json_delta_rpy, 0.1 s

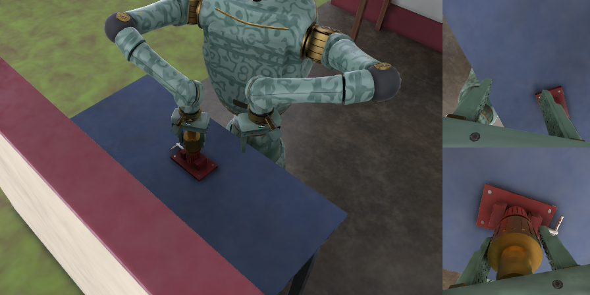R 421 -45 110, -1 0 -100, 26 -97 0, 61. L 422 178 209, 0 -2 -100, 65 -76 1, 66. Base. Camera 1171 455 1099, -59 -31 -75, -47 88 1

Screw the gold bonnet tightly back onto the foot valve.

{"right": {"rotation": {"roll": -0.1, "pitch": -0.1, "yaw": -8.8}, "grip": 0.40}}
